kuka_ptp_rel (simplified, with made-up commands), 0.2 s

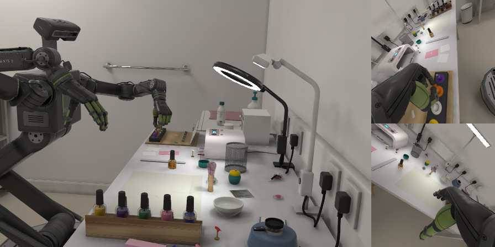R joints 44 120 -33 113 112 -58 6, 342 -477 203, 0 0 -100, 100 0 0, 96, tips 15 -12 123, 21 106 124, 4 106 125, -13 107 122, -28 104 102. L joints 69 54 -62 105 96 -68 -9, 457 151 57, -13 -9 -99, -52 85 -1, 0, tips 18 -36 107, 19 -54 108, 7 -43 70, -10 -41 63, -21 -40 56. Torso joints 236. Base. Camera 741 -1560 455, -9 97 -21, 100 9 3

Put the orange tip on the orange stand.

L: PTP_REL {A1 -0.49, A2 0.63, A3 0.05, A4 0.44, A5 0.06, A6 0.31, A7 -0.31}
